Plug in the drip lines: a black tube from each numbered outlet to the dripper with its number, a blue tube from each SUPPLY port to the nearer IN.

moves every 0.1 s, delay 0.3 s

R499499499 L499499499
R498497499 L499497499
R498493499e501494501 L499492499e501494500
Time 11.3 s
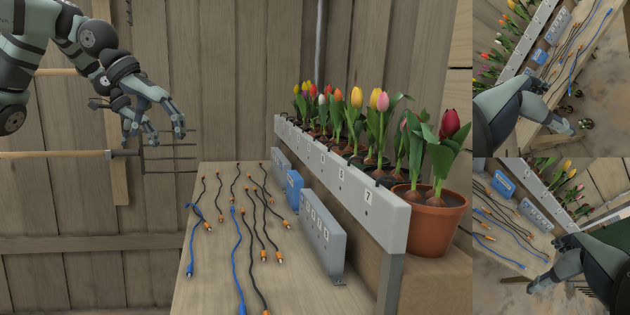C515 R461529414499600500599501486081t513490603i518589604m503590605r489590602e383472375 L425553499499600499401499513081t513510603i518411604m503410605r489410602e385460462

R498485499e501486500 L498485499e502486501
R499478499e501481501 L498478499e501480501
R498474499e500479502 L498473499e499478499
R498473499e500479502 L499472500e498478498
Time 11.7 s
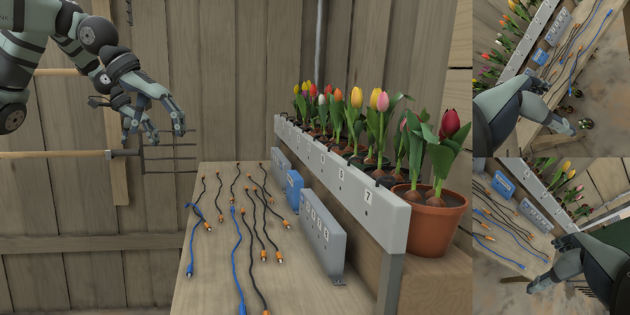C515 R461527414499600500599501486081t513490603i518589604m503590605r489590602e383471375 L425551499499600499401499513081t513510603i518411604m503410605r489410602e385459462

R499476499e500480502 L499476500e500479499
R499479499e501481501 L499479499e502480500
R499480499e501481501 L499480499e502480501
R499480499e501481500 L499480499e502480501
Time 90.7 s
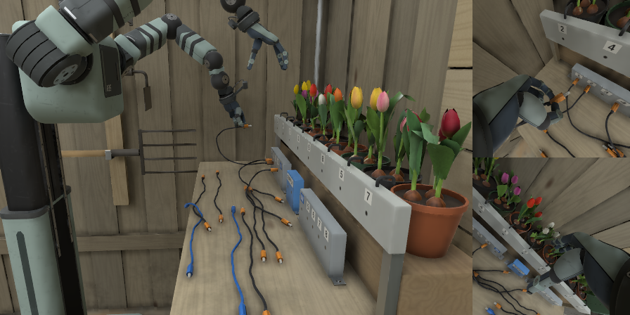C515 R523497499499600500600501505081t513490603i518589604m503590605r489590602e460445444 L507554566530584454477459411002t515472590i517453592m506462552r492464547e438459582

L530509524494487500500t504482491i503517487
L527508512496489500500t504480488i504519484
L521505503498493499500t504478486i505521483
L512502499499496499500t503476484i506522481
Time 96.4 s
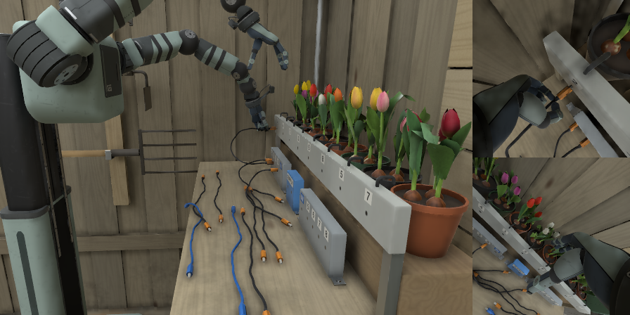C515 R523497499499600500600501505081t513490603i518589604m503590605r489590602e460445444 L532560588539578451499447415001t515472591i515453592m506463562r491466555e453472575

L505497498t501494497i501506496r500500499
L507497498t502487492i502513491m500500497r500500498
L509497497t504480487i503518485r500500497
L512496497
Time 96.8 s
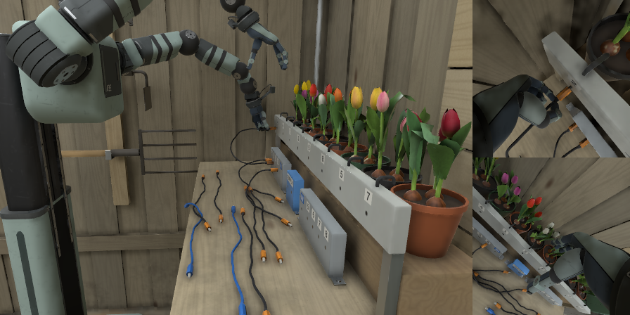C515 R522497499499600500600501505081t513490603i518589604m503590605r489590602e460445444 L532560588538578451499447415000t514470592i517456593m506463562r491466555e454473574

L514495497m500500497r500500498
L515495496r500500498
L517495496m500500497r500500498
L519495496r500500498
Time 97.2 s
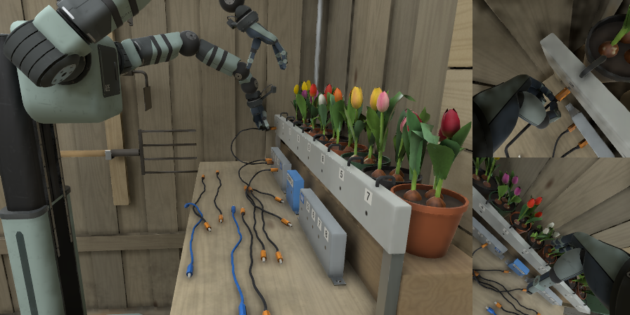C515 R522496499499600500600501505081t513490603i518589604m503590605r489590602e460445445 L533560589538579451500447415000t513469590i516456592m506463559r491466552e456474572

L518495495m500500498r500499498
Lm500500498r500499498
hold
hold
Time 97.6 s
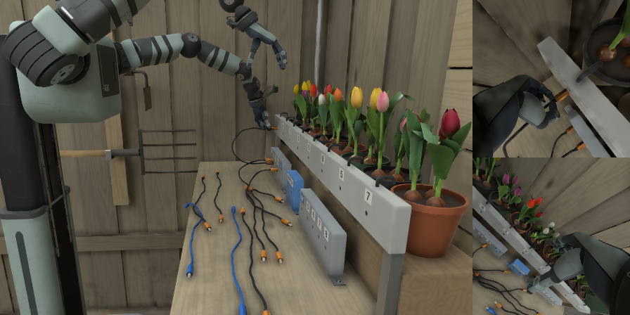C515 R522496500499600500600501505081t513490603i518589604m503590605r489590602e460446445 L534560589538579451501447415000t511469590i516456592m506463556r491466550e458476570

Lm500499498r500499499
L515494494t506483490i504517488m500499499
L513495494t505492495i502507494m500500503r500500502
L510496495t503504501i499493499m499501507r500502505
L508497496t503510501i498488500m499500506r500501507
L505497498t503511502i498488501m500500506
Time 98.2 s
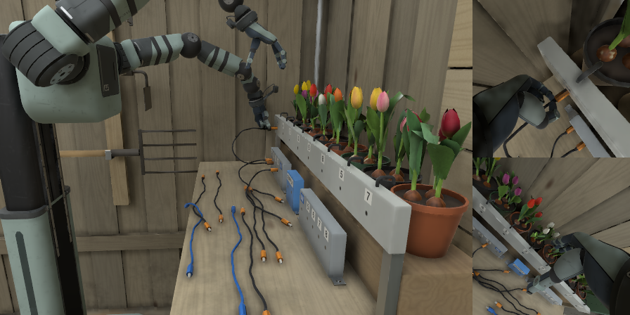C515 R521496499499600500600501505081t513490603i518589604m503590605r489590602e460446445 L534560589538579451501447415000t511469590i516456592m506462553r491465548e458476570

L502498501t501507501i498489502m500501503r500500503
L492500502t500502500i499495500m500501502
L488495503i500501500
L486490504m500500501
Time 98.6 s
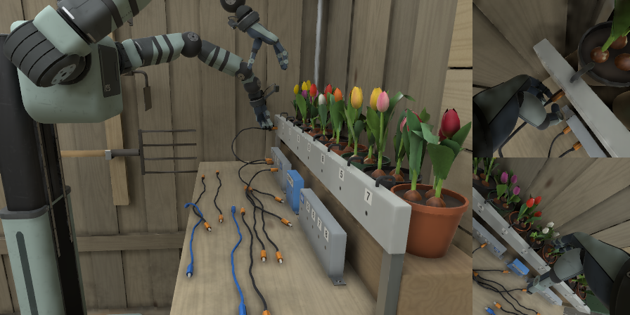C515 R523497499499600500600501505081t513490603i518589604m503590605r489590602e460446444 L537560588539578451499447415010t514476590i514445591m505463560r491466554e458475571

L485488506
L484488506501502502500
L483490505502506504500
L483491502503511506500
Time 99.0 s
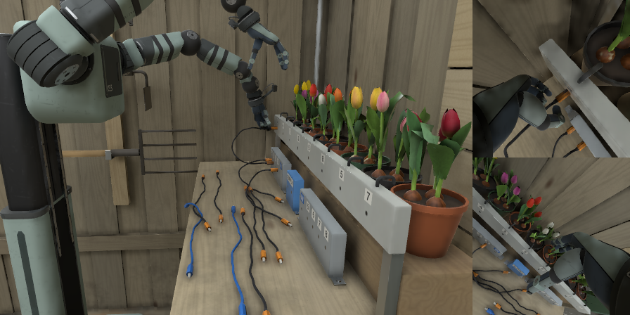C515 R523497499499600500600501505081t513490603i518589604m503590605r489590602e460445444 L533559590539578451499447415013t514478590i514442591m505464562r491466555e454472574

L479492501504514508500
L477493499506515508500
L477494496506516508500
L477495492506516508500
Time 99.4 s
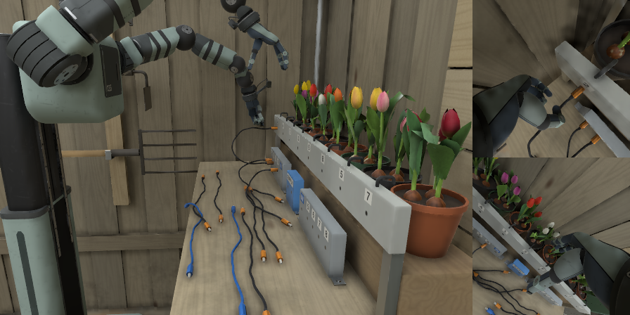C515 R523497499499600500600501505081t513490603i518589604m503590605r489590602e460445444 L526555592530581450494449414013t514478590i514443591m505464563r491466555e450468576

L477496488507516507500
L478496485508516507500
L478496482508515507500
L478497480508515507500e498489493
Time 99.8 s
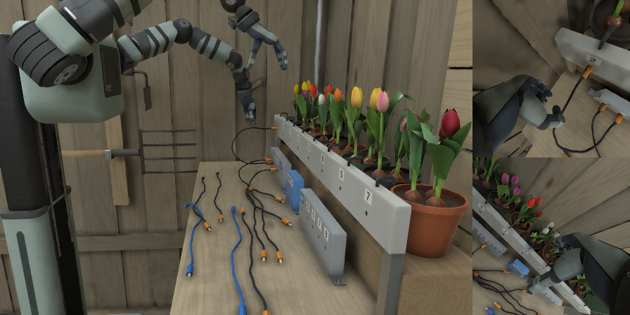C515 R523497499499600500600501505081t513490603i518589604m503590605r489590602e460445444 L516553591509587452480455413013t514478590i514443591m505464563r491466555e448461575

L479498481508516506500e499490493
L480500482508516505500
L481502483509515505500
L483505484509515505500
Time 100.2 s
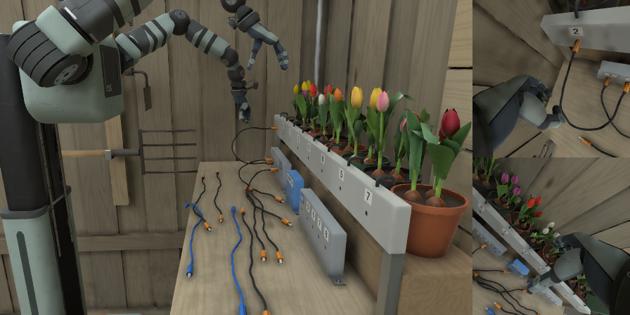C515 R523497499499600500600501505081t513490603i518589604m503590605r489590602e460445444 L506552585490592463464462415013t514478590i514443591m505464563r491466555e446455572

L485507484509516505500
L487511486509516504500
L488514488510516503500
L490517489510516502500
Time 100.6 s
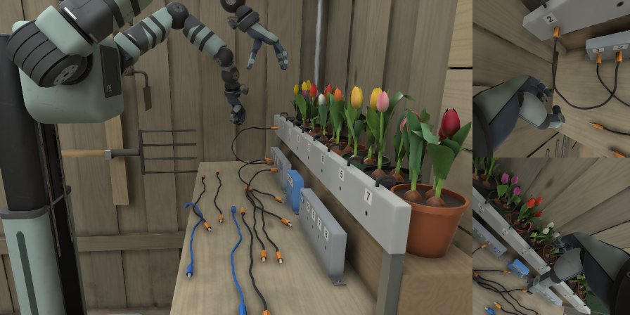C515 R523497499499600500600501505081t513490603i518589604m503590605r489590602e460445444 L498553578476595479447469421013t514478590i514443591m505464563r491466555e446450568

L492521490509515502500
L493524492509515502500
L494526493510516501500
L494528493511516500500
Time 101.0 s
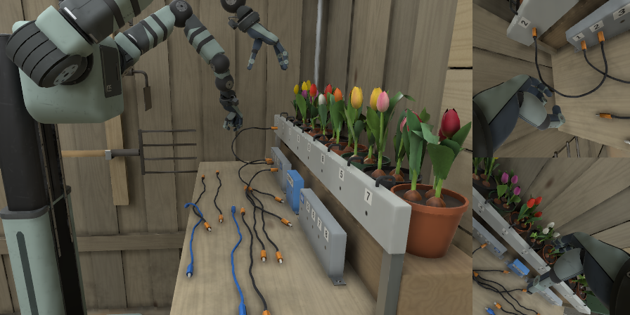C515 R523497499499600500600501505081t513490603i518589604m503590605r489590602e460445445 L493559574468595500430476432013t514478590i514443591m505464563r491466555e451450562

L492530491510516500500
L491530491510516500500
L491528491510515499500
L490524491510515498500
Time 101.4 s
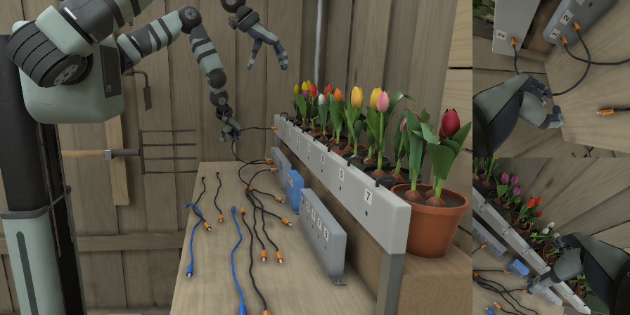C515 R523497499499600500600501505081t513490603i518589604m503590605r489590602e460445445 L491570572469593521417484447013t514478590i514443591m505464563r491466555e460457556

L489519490510516498500
L489516490510515497500
L487514490510515497500
L487512490508513497500
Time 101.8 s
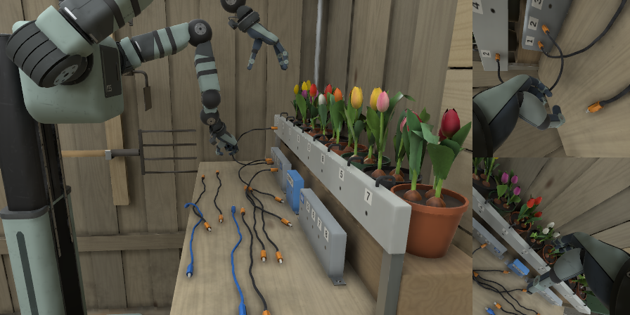C515 R523497499499600500600501505081t513490603i518589604m503590605r489590602e460445445 L487582569477589540406491466013t514478590i514443591m505464563r491466555e468469547

L489509491506509498500
L493506493503506498500
L496502496502503499500
L497500499501501500500
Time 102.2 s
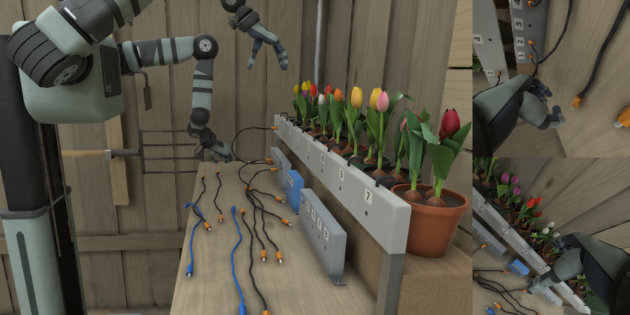C515 R523497499499600500600501505081t513490603i518589604m503590605r489590602e460445445 L483589566491583556401498487013t514478590i514443591m505464563r491466555e473482537

hold
hold
hold
L498508497500499499500
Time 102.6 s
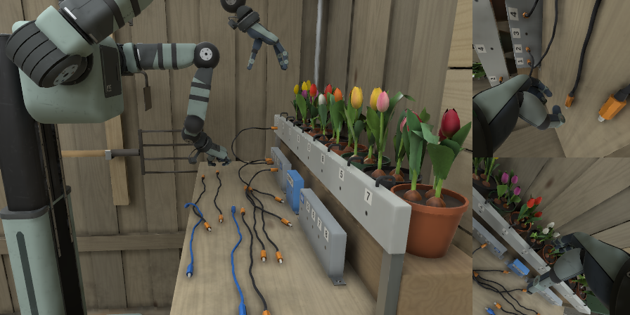C515 R523497499499600500600501505081t513490603i518589604m503590605r489590602e460445445 L481590564495581559400499493013t514478590i514443591m505464563r491466555e474487534

L496516495500497499500
L496518495
L498515497i500502500
L499510498t501496500i501505500
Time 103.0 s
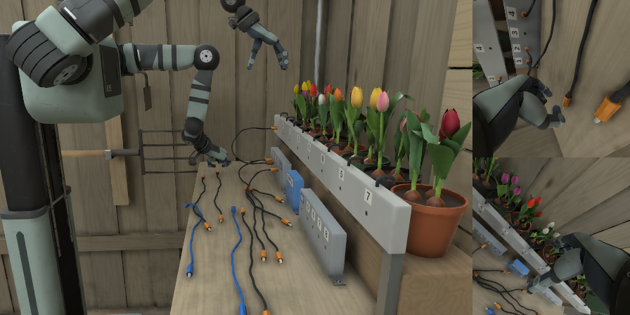C515 R523497499499600500600501505081t513490603i518589604m503590605r489590602e460445445 L481593564495581558400500492013t514478590i514443591m505464563r491466555e474488534

L499504499
L499501499t500496500i500505500
Li500505500
Lt500498500
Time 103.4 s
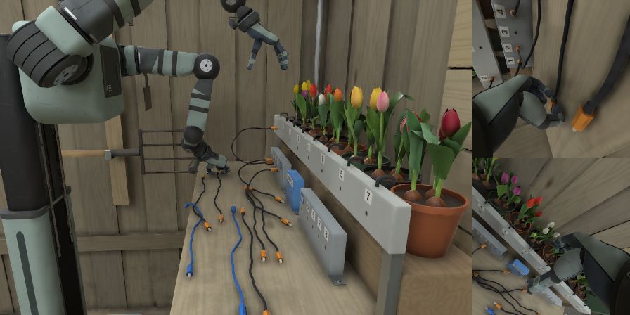C515 R523497499499600500600501505081t513490603i518589604m503590605r489590602e460445445 L481598563494581558400500490009t514477590i515446592m505464563r491466555e474496532

Lt501498500i501505500
Lt501497500i501505500
Lt500500499i500501499
Lt501496497i501505497m500500498r500500498
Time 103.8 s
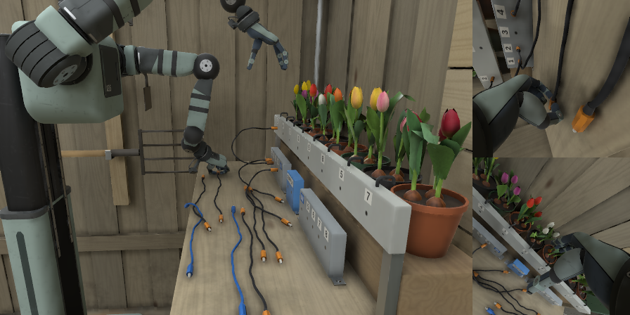C515 R523497499499600500600501505081t513490603i518589604m503590605r489590602e460445445 L481598563495581559400500490004t514473590i515449592m505464563r491466555e474496532

Lt501492496i502509495m500500497
Lt501491496i502510495r500500497
Lt501490496i502510495m500500497
Lr500500498
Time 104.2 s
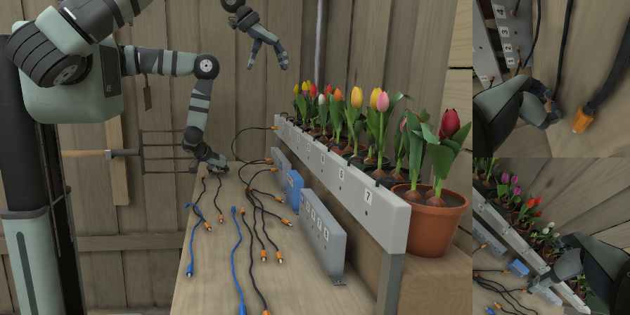C515 R523497499499600500600501505081t513490603i518589604m503590605r489590602e460445445 L481599563495581558400500490003t515472589i515451591m505464561r491466554e474496532

Li501511495m500500497r500500498
Lr500500498
L498499499t503485492i502516490m500500497r500500498
L499493500t504477485i505522483r500499498e500493506
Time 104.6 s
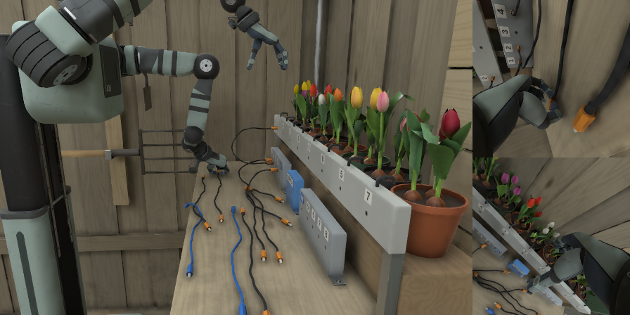C515 R523497499499600500600501505081t513490603i518589604m503590605r489590602e460445445 L481598563495581559400501490002t514471589i517451591m505464558r491466552e474496532

L500486501500502499500m500500498r500499498e501487506
L499480500500506499500t502481489i504519487m500500498r500499498
L499475499500511500500t502486493i503515490m500500498r500499498
L500470498499515500500t501490496i502512493m500499498r500499498
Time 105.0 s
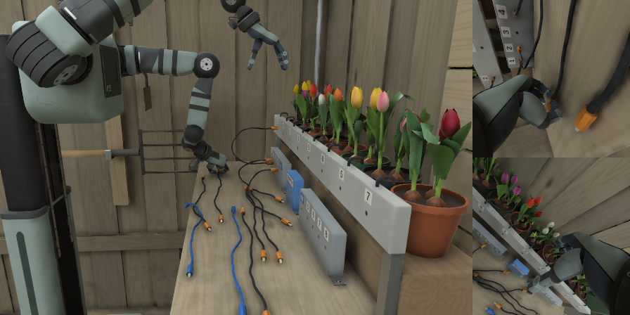C515 R523497499499600500600501505081t513490603i518589604m503590605r489590602e460445445 L481597563495581558400500490000t515471589i516452591m505464555r491466549e474495533

L500469498499515500500t502489495
L500472498499512500500e494458500
L501476497499510501500e492464495
L502478496499509501500e492469491
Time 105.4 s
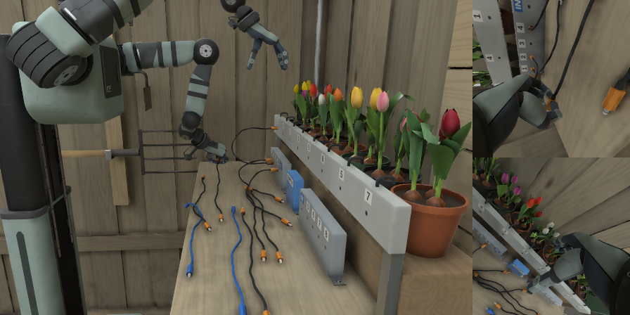C515 R523497499499600500600501505081t513490603i518589604m503590605r489590602e460446445 L482586563505582557400501508001t514471589i516452591m505463552r491464547e474484535

L502479496499509501500e493475489
L502479496499509500500e495483491
L502480495499510500500t503486493i502515490e496488499
L503480495499510500500t503487494i502514491e494488514
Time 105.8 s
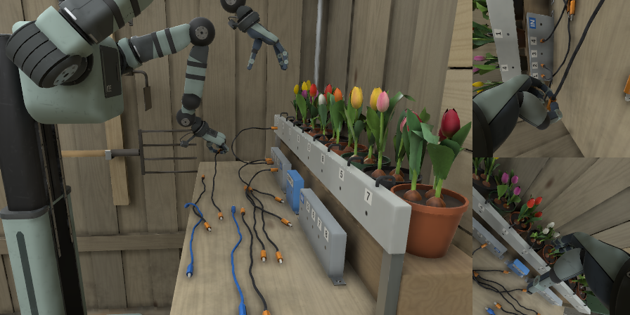C515 R523497499499600500600501505081t513490603i518589604m503590605r489590602e460446445 L483576563513583555403500522001t514471589i517452592m505463552r491464546e471468533

L504477496499510500500t503484492i503516489e489484525
L506471496498514500500t503481490i504518487e484476527
L508466494498518500500t503483491i504517489m500499500r500499500
L512468491499519500500t502488494i503513492
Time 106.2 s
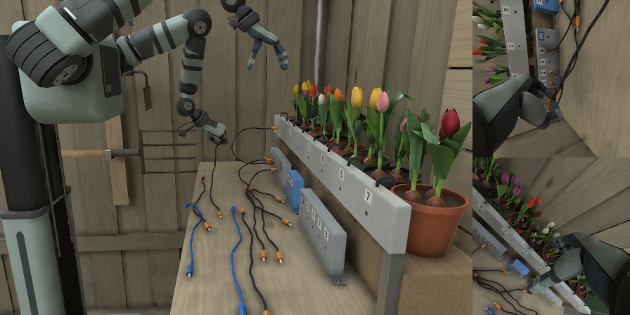C515 R523497499499600500600501505081t513490603i518589604m503590605r489590602e460445445 L484567561519583552406500535001t515471590i515452591m505463552r491464546e469461533

L516474489499519501500t502489495
L521482487499518501500
L525490485499518501500t501489495
L528499485499518501500
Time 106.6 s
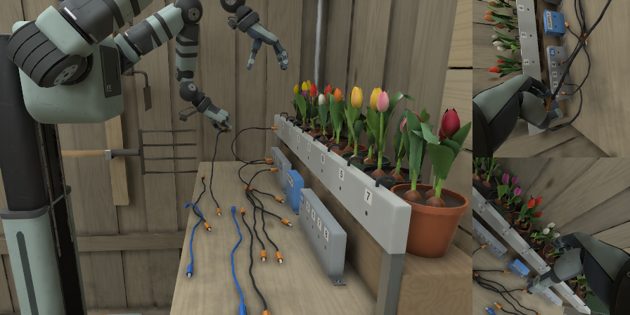C515 R522497499499600500600501505081t513490603i518589604m503590605r489590602e460445445 L490555559531584544418501557002t515471589i515452592m505462552r491463546e461450542

L528506485499518501500
L524513487499518502500
L520520488499518502500
L517529490499518501500
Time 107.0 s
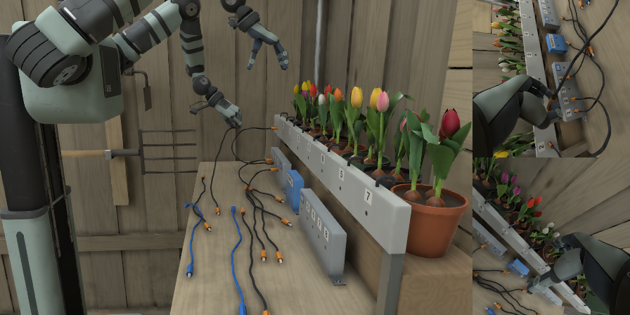C515 R523497499499600500600501505081t513490603i518589604m503590605r489590602e460446445 L501552553540585533436500577002t515471590i515452592m505462552r491463546e459447539

L516534492500518501500
L517533494500518501500t501487494
L519529496500518501500t501488495
L521520497500518501500t501488494
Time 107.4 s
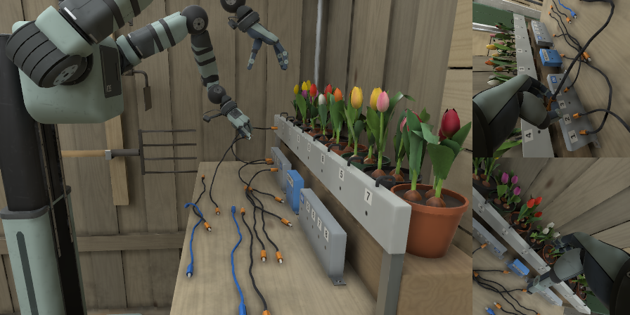C515 R523497499499600500600501505081t513490603i518589604m503590605r489590602e460445445 L510562548545587520459500591002t515471590i515452592m505462552r491463546e465458543

L522511499500516501500
L519505500500511501500
L514502501500507501500t501486493i503515490
L507500500500504500500t501489495i503513492
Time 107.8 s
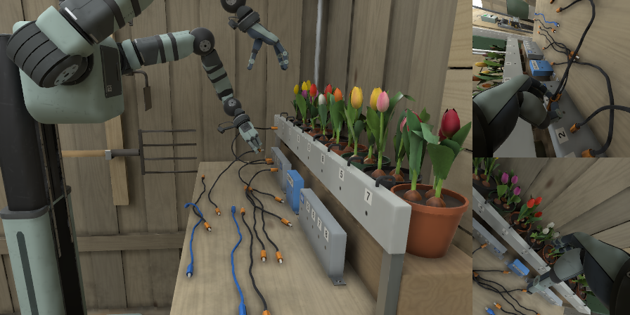C515 R523497499499600500600501505081t513490603i518589604m503590605r489590602e460445445 L520574546547588507485500599002t515471590i515452592m505462552r491463546e470474548

L502499499
hold
hold
L500508497500500501500
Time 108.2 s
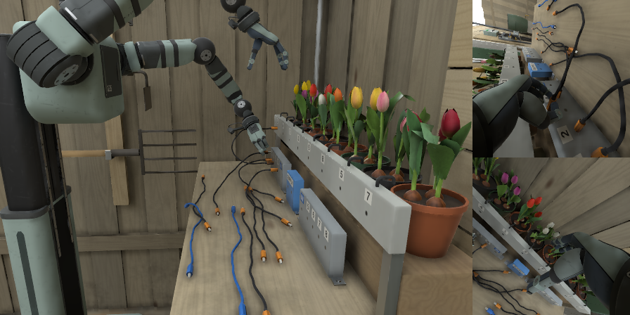C515 R523497499499600500600501505081t513490603i518589604m503590605r489590602e460445444 L525575547547588502494500600002t515471590i515452592m505462552r491463546e470481551

L501518496500501502500
L502525496500501503500
L502525496500500504500
L503519497500500503500
L505510498
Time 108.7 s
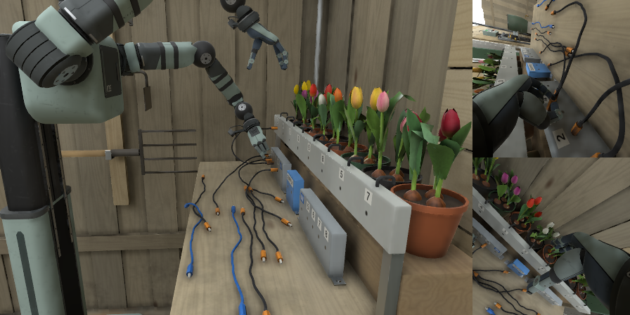C515 R523497499499600500600501505081t513490603i518589604m503590605r489590602e460445445 L525579546545589502495500600002t515471590i515452592m505462552r491463546e470486551

L507504498
L507500499
L506498499
L506498499500500500500
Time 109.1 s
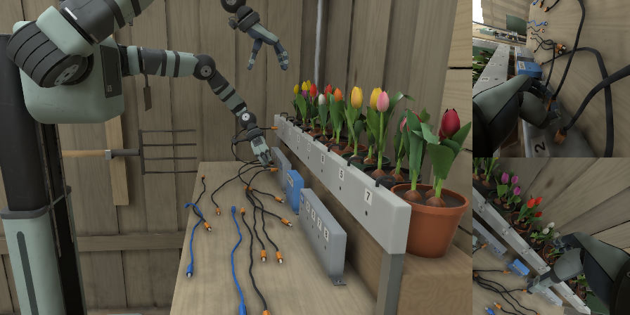C515 R523497499499600500600501505081t513490603i518589604m503590605r489590602e460445445 L527588545542591502495501600002t515471590i515452592m505462552r491463546e470495553

L507497499t501487494i503514491
L508497499t501484492i504516488
Lt501482490i504518486
Lt502480488i505520484
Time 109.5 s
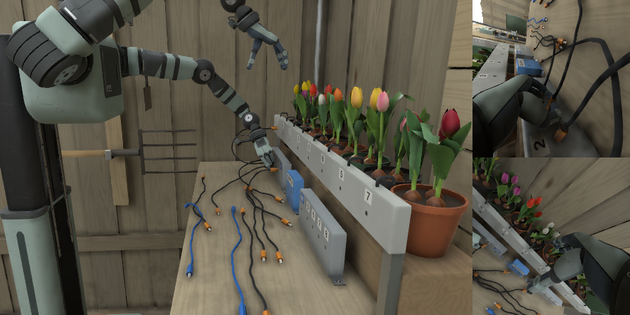C515 R522497499499600500600501505081t513490603i518589604m503590605r489590602e460445445 L530588546541591502495501600002t515471590i515452592m505462552r491463546e469499554

Lt502478486i505522482
Lt503476485i506523480
hold
Lt502477486
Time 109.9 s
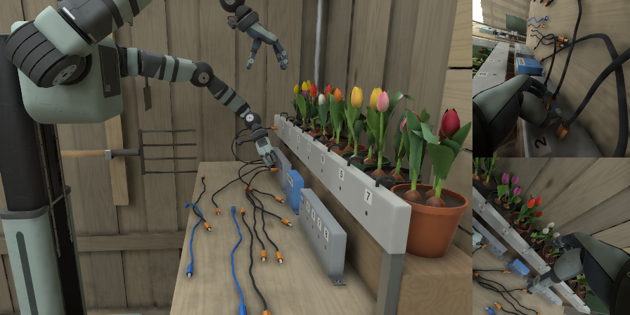C515 R522497499499600500600501505081t513490603i518589604m503590605r489590602e460446445 L531588546541591501495501600002t516471589i516452591m505462552r491463546e468501555

L502498499
L500498499t501480488i505521483
L499498499t500491496i502510494
L499498498500500500500t501500500i500501500
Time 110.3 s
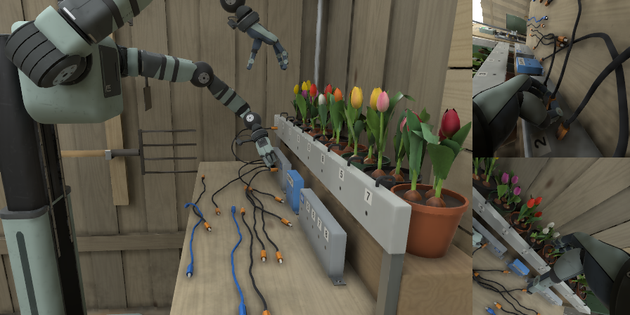C515 R522497499499600500600501505081t513490603i518589604m503590605r489590602e460446445 L531588546541591501495501600001t516470589i516452591m505462552r491463546e468501555

Lt501501500i500499500
L499498498
L494498498t500500499
L487497497t500502500i500499500
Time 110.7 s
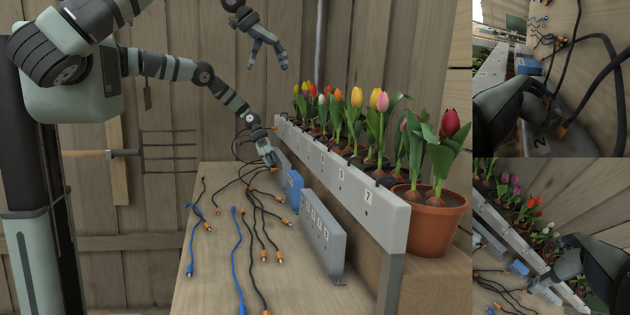C515 R523497499499600500600501505081t513490603i518589604m503590605r489590602e460446445 L531588546541591502495501600002t516471589i515451591m505462552r491463546e468501554

L487497498t499504500i499497499
Li499496499
Li499496500m500501504r500501504
L498499499t499500501m500501505
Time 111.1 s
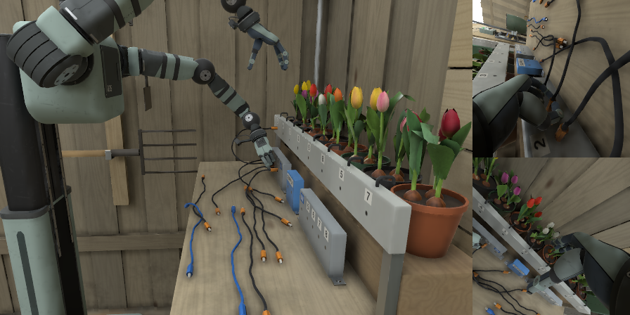C515 R523497499499600500600501505081t513490603i518589604m503590605r489590602e460445445 L529588545541591501495501600005t516473589i515450592m505462552r491463546e469498553

Lm500502507r500503506
Lt499500501i500501500m500501507r500502506
L499499498t499497500i500504500
L499500498t500495500i501505500
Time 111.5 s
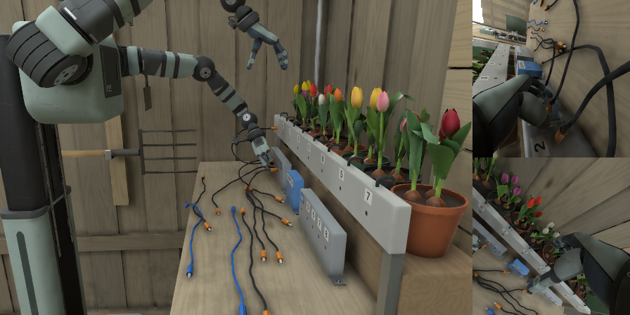C515 R523497499499600500600501505081t513490603i518589604m503590605r489590602e460445445 L528588546541591501495501600010t515476590i515445591m505463555r491464549e469496553

Li501505500r500500501
L497499499i500505500
L498499499i500505500
Lt500499500i501505500
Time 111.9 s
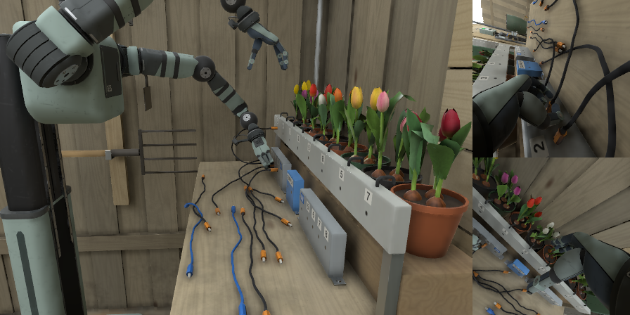C515 R523497499499600500600501505081t513490603i518589604m503590605r489590602e460445445 L528588545541591501495501600005t514474590i515448591m505464562r491466555e469497553

L500499499t500497500i501505500
L500499499t500501500i500501500
L501498499t500494497i501506496m500500499r500500499
L503497499t501486492i502513491m500500498r500500498
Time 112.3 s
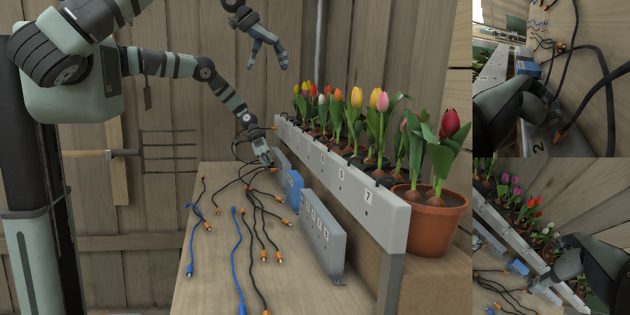C515 R523497499499600500600501505081t513490603i518589604m503590605r489590602e460445445 L528588545541591501495501600000t515471590i516454592m505464562r491466555e469497553

L505496499t502481488i504517487m500500497r500500497
L506496499t502482489m500500497
L508496499m500500497r500500498
L511496500t501483491m500500497r500500498
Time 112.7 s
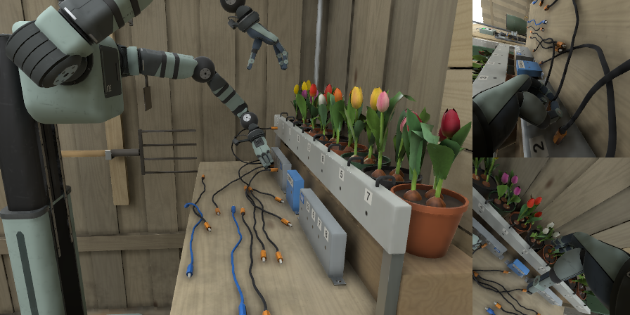C515 R523497499499600500600501505081t513490603i518589604m503590605r489590602e460445445 L528588545541591501495501600000t515470590i516455591m505464561r491466554e469497553

L513496500i503516489r500500498
L515495500m500500497r500500498
L515495499
L516493499t501483491m500500498r500499498
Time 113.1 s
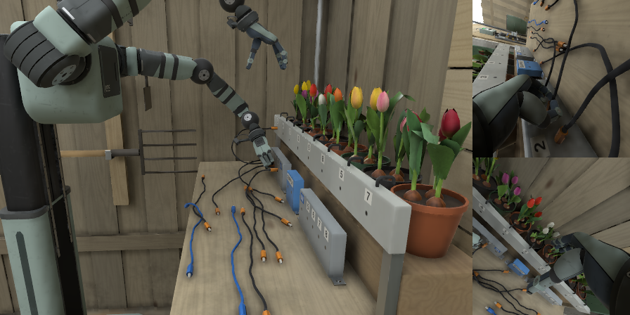C515 R522496499499600500600501505081t513490603i518589604m503590605r489590602e460446445 L529588545540592501496501600000t516469588i516456590m505464557r491466552e469499554

L516492499
L516492500
Lm500499499r500499499
hold
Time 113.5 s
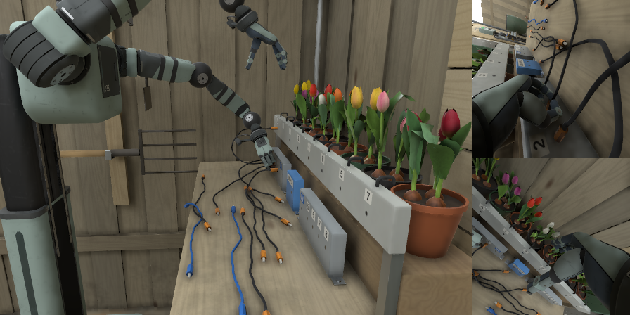C515 R522496499499600500600501505081t513490603i518589604m503590605r489590602e460446445 L530588546539592501496501600000t516469588i517456590m505464554r491466549e468503555

Lm500499499r500499499
L514493499t501487494i502512493m500500501r500500501
L512493499t499498500i500501499m500501505r500501504
L509494499t498507502i498490501m500501507r500500506
L507495498t498510503i498488502m500499506r500501505
